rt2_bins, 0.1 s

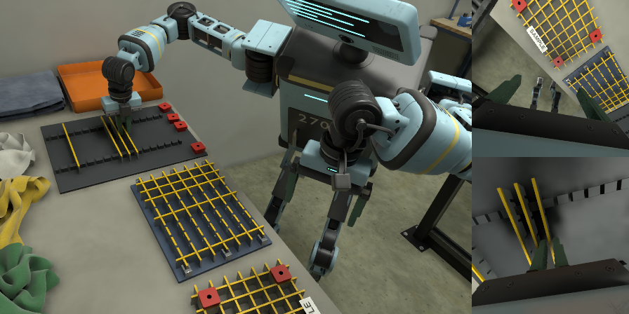R 288 -610 36, -1 -1 -100, -82 57 0, 13. L 540 59 257, 0 0 -100, 0 -100 0, 110. Base. Camera 1065 76 730, -74 -28 -61, -42 90 10

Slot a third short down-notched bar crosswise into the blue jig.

0 128 128 128 128 128 128 254 128 128 128 128 128 128 0 128 128 128
